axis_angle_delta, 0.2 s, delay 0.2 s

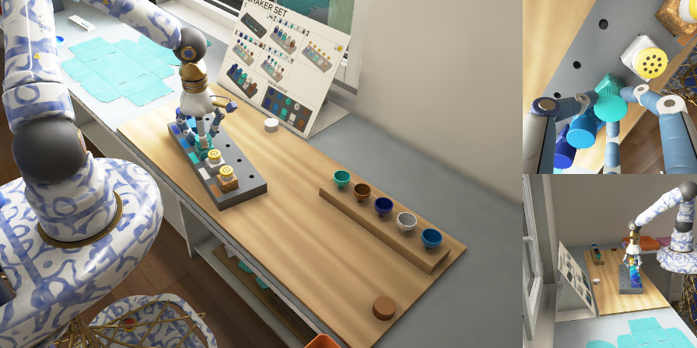R 413 93 102, 1 0 -100, -100 9 0, 34, tips 0 -24 145, 25 9 145, -19 16 145. Base. Camera -40 -661 798, 47 55 -69, 75 -66 -2

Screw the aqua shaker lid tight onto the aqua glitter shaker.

position: 0.0 -0.1 1.1; rotation: -0.09 0.03 -1.00 0.8; gripper: 4.0; thumb: 0.0 -0.3 0.1; index: 0.2 0.2 0.0; middle: -0.3 0.1 0.0
base: 0.0 0.0 0.0
